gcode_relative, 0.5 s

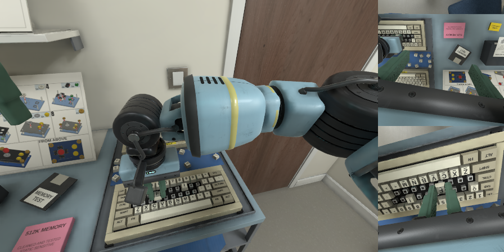R 406 78 60, 0 0 -100, -23 97 0, 17. L 352 262 314, 0 0 -100, 0 100 0, 110. Camera 199 0 401, 82 0 -57, 0 -100 0

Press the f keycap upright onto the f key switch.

T1 G91 G1 X0.3 Y0.5 Z-6.6 A0.0 B0.0 C0.0 S10.0
T2 G91 G1 X0.0 Y0.1 Z0.0
